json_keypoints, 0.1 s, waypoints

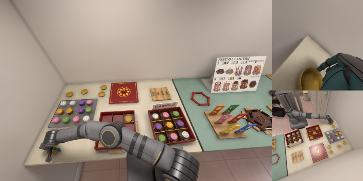R 237 632 16, 0 0 -100, 19 98 0, 48, tips 13 -2 104, 13 80 105, 5 37 63. Base. Head -5 48. Camera 18 154 732, 67 -6 -74, -8 -100 0
{"arm": {"points": [237.1, 631.8, 136.1, 230.2, 598.5, 16.1, 243.2, 664.9, 16.0], "thumb": [12.8, -1.9, 104.3], "index": [13.0, 79.8, 105.4], "middle": [5.3, 36.9, 62.5]}, "base": [0.0, 0.0, 0.000], "head": [-0.081, 0.830]}

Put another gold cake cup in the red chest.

{"arm": {"points": [236.1, 631.6, 136.6, 231.0, 600.1, 16.6, 242.8, 663.1, 16.6], "thumb": [12.8, 2.1, 104.3], "index": [13.0, 76.8, 105.4], "middle": [5.3, 36.9, 61.9]}, "base": [0.2, -0.5, 0.000], "head": [-0.083, 0.830]}
